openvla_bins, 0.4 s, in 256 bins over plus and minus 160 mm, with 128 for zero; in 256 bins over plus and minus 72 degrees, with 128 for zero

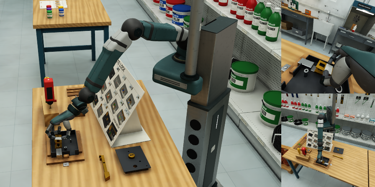R -365 207 1739, -9 99 7, -98 -7 -19, 14, tips 17 26 107, 18 65 108, 6 44 65. Base. Camera 1080, 3 -87 -48

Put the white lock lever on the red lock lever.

128 130 128 128 128 128 26 128 128 128 128 128 128 128 128 128 128 128 128
